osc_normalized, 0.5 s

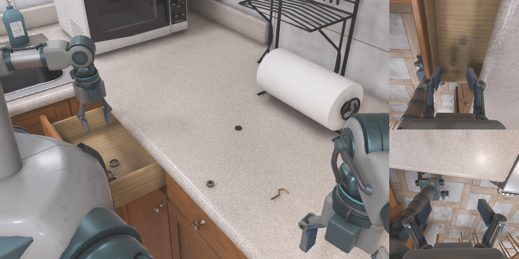R 288 -349 1092, 0 0 -100, 0 -100 0, 96. L 348 414 938, 1 0 -100, 99 -16 1, 54. Base. Camera -76 -456 1573, 55 60 -59, 72 -69 -3

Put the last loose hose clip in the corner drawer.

[0.000, 0.000, 0.000, 0.000, 0.000, 0.000, -1.00, -0.001, -0.002, 0.143, 0.000, 0.000, 0.000, -0.13, 0.000, 0.000, 0.000]
